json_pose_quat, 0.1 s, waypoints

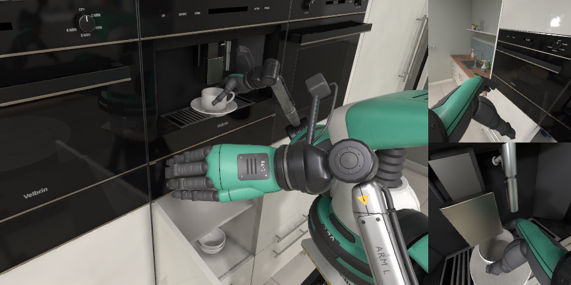R 213 -552 603, 71 -18 -68, -25 -97 0, 79, tips 15 0 125, 21 96 127, 4 92 125, -12 92 122, -27 93 107. L 407 25 714, 14 -78 -61, -98 -2 -19, 96, tips 15 12 123, 21 -106 124, 4 -106 125, -13 -107 122, -28 -104 102. Camera 538 442 999, -28 -83 -48, -96 29 4
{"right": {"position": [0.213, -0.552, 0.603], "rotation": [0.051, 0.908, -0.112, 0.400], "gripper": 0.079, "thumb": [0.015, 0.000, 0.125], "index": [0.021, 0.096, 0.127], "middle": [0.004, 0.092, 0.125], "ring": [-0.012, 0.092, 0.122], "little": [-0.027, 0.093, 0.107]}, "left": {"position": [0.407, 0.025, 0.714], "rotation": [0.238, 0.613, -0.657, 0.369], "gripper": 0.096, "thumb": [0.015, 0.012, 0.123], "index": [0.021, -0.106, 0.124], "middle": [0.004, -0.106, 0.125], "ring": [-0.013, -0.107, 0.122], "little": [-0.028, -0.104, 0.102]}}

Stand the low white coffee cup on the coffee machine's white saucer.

{"right": {"rotation": [0.051, 0.908, -0.112, 0.399], "gripper": 0.068, "thumb": [0.015, 0.003, 0.126], "index": [0.021, 0.095, 0.127], "middle": [0.004, 0.091, 0.125], "little": [-0.027, 0.094, 0.108]}}
